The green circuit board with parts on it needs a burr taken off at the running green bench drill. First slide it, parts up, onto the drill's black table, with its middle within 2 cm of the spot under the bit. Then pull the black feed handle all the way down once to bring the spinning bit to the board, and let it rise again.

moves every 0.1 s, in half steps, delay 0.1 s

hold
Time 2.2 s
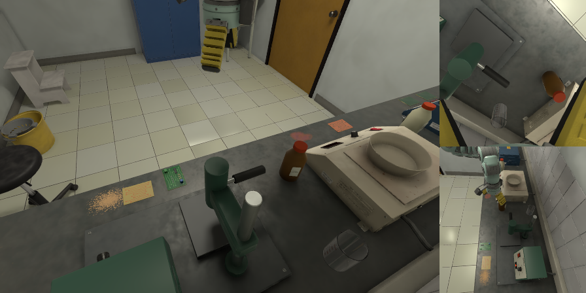C545 R505544358500600499527501596087e534498386

hold
hold
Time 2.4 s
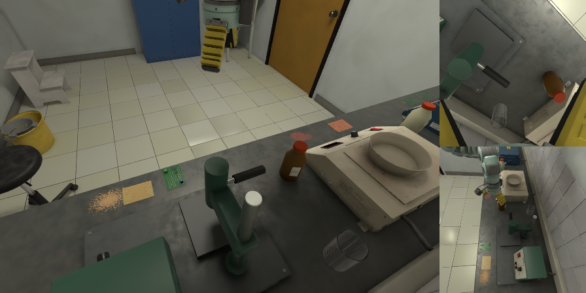C545 R505544358500600499527501596087e534498386

hold
hold
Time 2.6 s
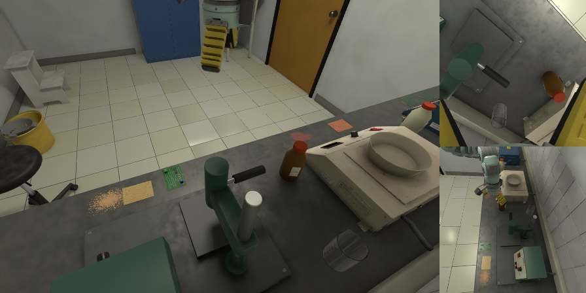C545 R505544358500600499527501596087e534498386

hold
hold
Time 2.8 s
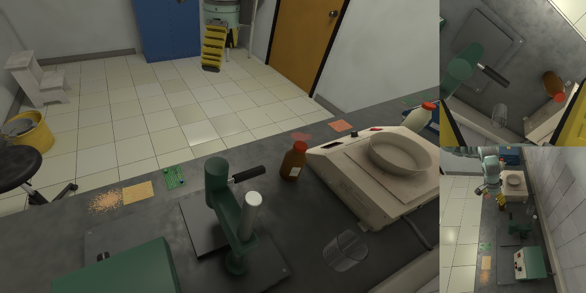C545 R505544358500600499527501596087e534498386

hold
hold
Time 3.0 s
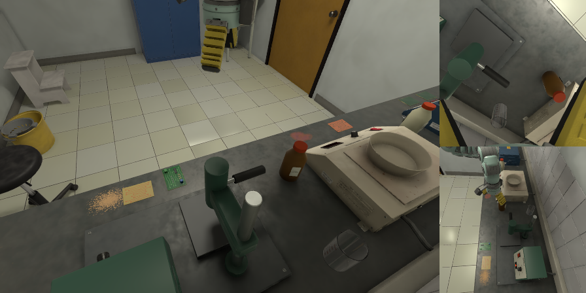C545 R505544358500600499527501596087e534498386

hold
hold
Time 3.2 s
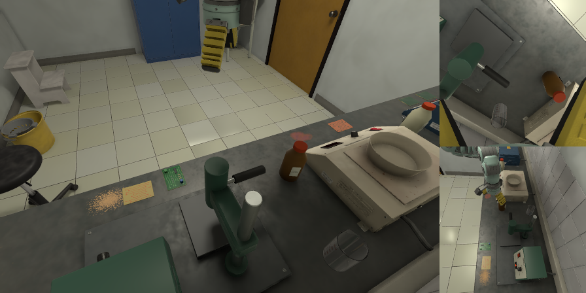C545 R505544358500600499527501596087e534498386

hold
hold
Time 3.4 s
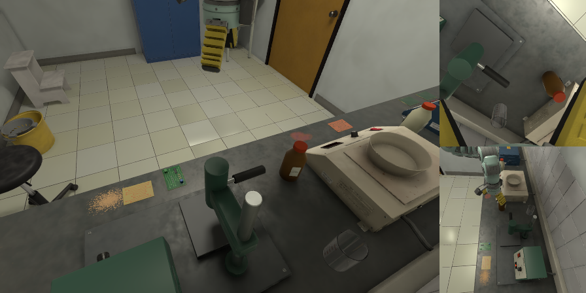C545 R505544358500600499527501596087e534498386

hold
hold
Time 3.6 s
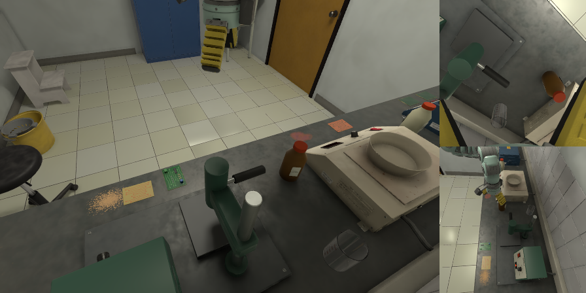C545 R505544358500600499527501596087e534498386

hold
hold
